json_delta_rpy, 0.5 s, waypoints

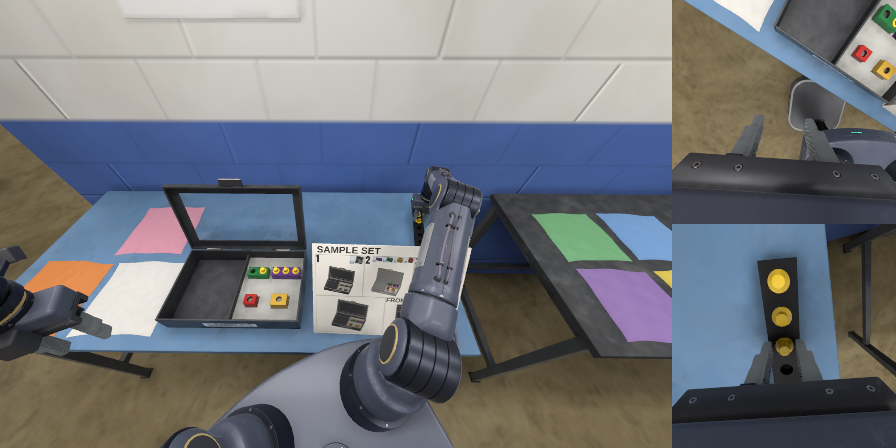R 493 -630 35, 0 0 -100, -55 -83 0, 28. L 316 321 332, 0 0 -100, 1 -100 0, 50. Base. Head -24 49. Camera 44 -33 750, 60 -27 -75, -41 -91 0

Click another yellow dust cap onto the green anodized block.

{"right": {"position": {"x": 0.1, "y": -0.2, "z": -2.5}, "grip": 0.00}, "left": {"position": {"x": 0.2, "y": 0.9, "z": 0.0}}, "base": {"forward": 0.0, "left": -0.3, "turn_left": 0.0}}
